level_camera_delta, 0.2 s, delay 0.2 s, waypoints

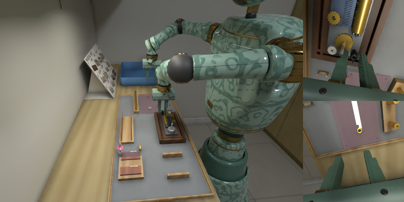R 11 433 1046, 0 100 0, -99 0 -11, 37. L 72 509 798, 1 100 0, -100 1 -10, 20. Base. Camera 570, 1 49 87, 100 -3 0

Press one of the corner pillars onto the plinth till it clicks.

R500500500500500500500 L500449488501500500500 B499500500
